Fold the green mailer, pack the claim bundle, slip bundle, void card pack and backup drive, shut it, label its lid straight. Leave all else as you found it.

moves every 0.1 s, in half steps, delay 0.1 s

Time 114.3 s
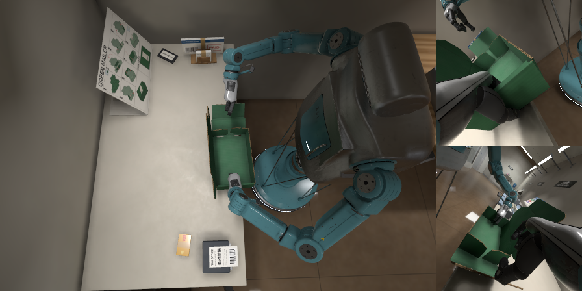C571 R519765392499596473485473405030t516516607i516579608m506544574e585733455 L526800304499600499515499401014t514472625i520446623m505440623e585737244

R493520604502504494500
R493520604504504494500
R493520596504504494500
R494512560
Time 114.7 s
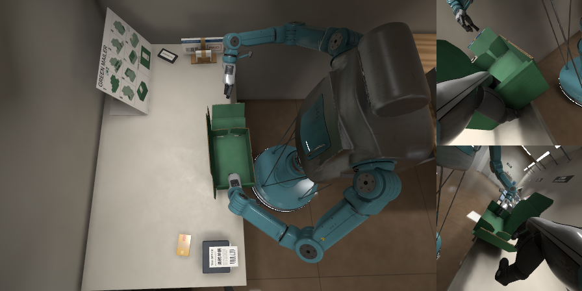C571 R519768412502597474481475405031t516516607i516579608m506544574e588728461 L526800304499600499515499401014t514472625i520446623m505440623e585737244

R497506520
hold
hold
Rt500499501i500501502m500500501
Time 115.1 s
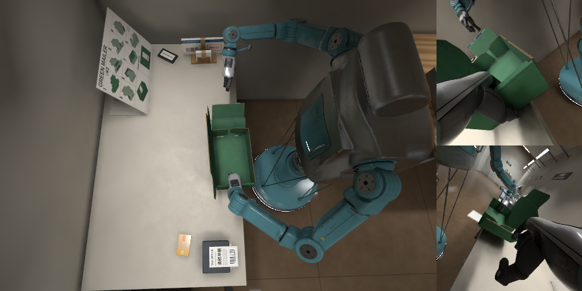C571 R519769417502597475481476405031t516516607i516579608m506544574e588728461 L526800304499600499515499401014t514472625i520446623m505440623e585737244

Rt501495508i500506510m499501512
Rt501486515i502516516m498512533
Rt498478514i503521513m498541546
Rt499479507i505515506m499554537
